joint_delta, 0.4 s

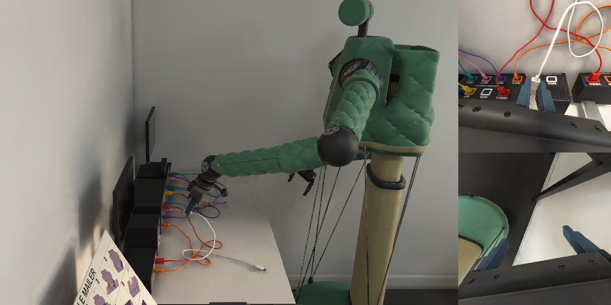R joints -48 9 -12 135 -16 -71 150, 247 -225 -5, 33 -15 -93, 68 -65 35, 110. L joints 46 74 -73 108 55 -48 35, 698 492 146, 43 -8 -90, 16 99 -1, 16. Torso joints 871. Base. Camera 413 2043 889, 9 -95 -31, -99 -11 4

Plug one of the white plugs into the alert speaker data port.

R498500500500500502501500 L490451522413440455662484 B500500500
